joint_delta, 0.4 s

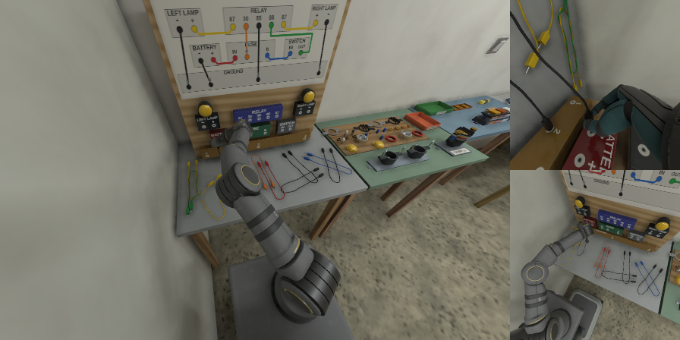R joints -35 60 -57 68 104 63 -145, 681 145 129, 66 0 -75, -1 100 0, 2, tips 13 29 104, 13 50 105, 6 38 54. Torso joints 519. Base. Head -15 48. Camera 16 139 669, 65 -17 -74, -26 -97 0

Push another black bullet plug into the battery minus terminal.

R506505502488500499506498t501505498i501495498m500499501 B500500500 E500500
